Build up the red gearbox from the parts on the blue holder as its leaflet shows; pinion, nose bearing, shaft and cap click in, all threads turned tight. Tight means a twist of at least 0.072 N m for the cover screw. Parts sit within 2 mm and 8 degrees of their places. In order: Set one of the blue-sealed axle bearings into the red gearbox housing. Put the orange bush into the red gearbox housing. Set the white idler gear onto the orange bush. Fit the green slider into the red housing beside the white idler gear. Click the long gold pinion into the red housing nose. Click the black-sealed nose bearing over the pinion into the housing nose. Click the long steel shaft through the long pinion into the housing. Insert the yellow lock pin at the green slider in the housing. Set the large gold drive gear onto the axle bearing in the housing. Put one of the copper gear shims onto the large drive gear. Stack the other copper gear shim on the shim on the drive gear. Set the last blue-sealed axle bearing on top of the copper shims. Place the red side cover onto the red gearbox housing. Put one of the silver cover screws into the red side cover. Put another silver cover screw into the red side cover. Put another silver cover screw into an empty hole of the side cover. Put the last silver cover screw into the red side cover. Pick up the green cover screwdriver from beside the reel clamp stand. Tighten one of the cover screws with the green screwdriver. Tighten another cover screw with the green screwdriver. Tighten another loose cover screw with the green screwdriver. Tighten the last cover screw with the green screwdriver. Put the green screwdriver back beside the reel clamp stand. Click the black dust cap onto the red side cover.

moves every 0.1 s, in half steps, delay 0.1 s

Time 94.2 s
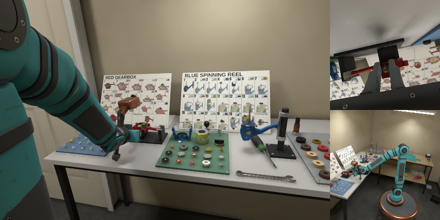C519 R460598452524542588404500527017

hold
R501498498500500500496
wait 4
R501498496
hold
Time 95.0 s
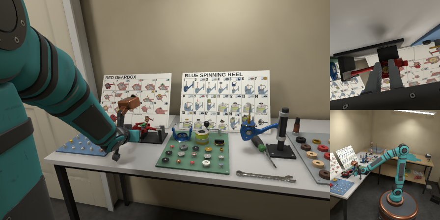C519 R460598452524542588404500527015

hold
R501498496500502500510
R501498496500502500506
hold
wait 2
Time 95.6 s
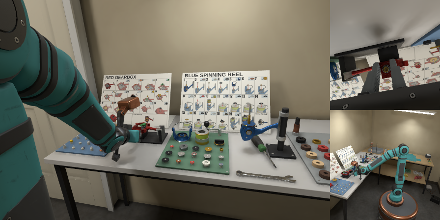C519 R460598452525542587404500527021

hold
R494496475495498496500
R489496456489494491500
R488492453481490485500
R491488465475488483500
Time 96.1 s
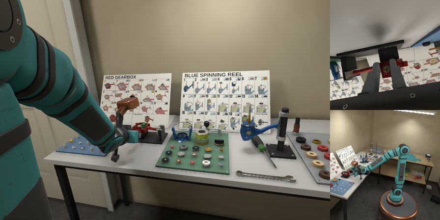C519 R459598449525543587404503526021

R490486480470484479500
R487486490469482481500
R484484498469482481500
R479486504469480481505
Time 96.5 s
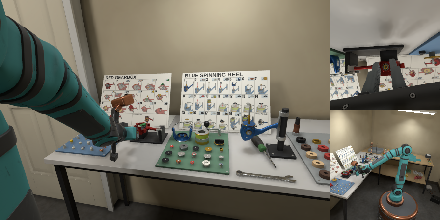C519 R458596445524553581403516518021

R474488510469478481500
R469490514469478481500
R459492524465474480500
R443494534462468478500
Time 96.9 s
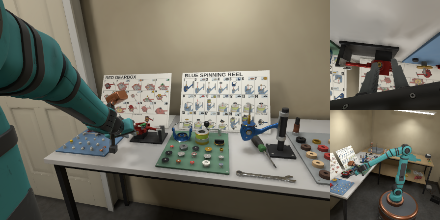C519 R454595447522564574404528504026

R430498544456464478500
R419500551452456477500
R410502557446448478500
R402504561440440479500
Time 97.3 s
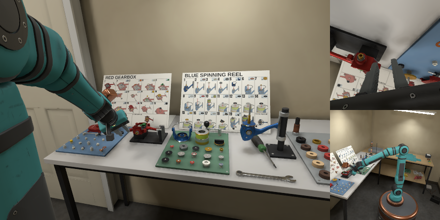C519 R445594453519577561410538480026

R396506566439434480500
R390508569440430486500
R388510572441428492500
R397514564442426496500
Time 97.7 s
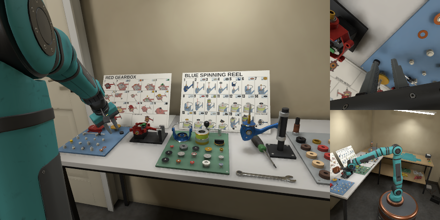C519 R429596464512592538428534440026

R415518550443424501500
R441522533451432505500
R466524517462448506500
R486518505475466506500
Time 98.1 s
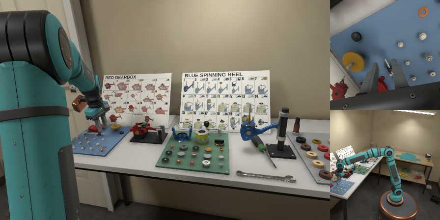C519 R414599473503599511459511409026

R496510499
hold
hold
hold
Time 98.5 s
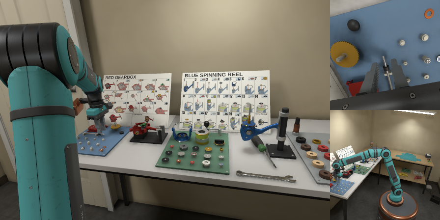C519 R412601474500600500473500404026

R501498498
R501506498
R500514500
R500522500
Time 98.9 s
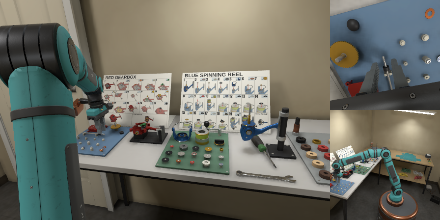C519 R412602474500600500473500404026

R501522498
R500516497
hold
R501502498
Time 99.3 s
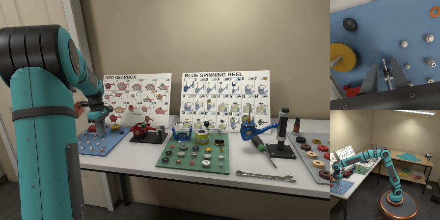C519 R412606474500600500473500404026

R501500498
R501498498500500500474
hold
hold
